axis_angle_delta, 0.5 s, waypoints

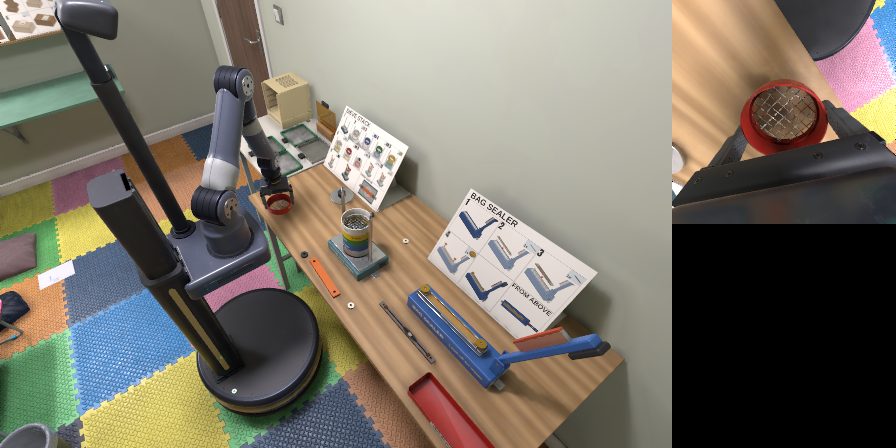R 322 187 47, 1 -1 -100, -92 39 -1, 102. Base. Camera -30 -898 1051, 34 60 -72, 83 -55 -6

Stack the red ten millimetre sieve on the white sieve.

position: 2.2 -14.7 10.9; rotation: 0.47 0.13 -0.87 0.7; gripper: 9.0
base: 0.0 0.0 0.0
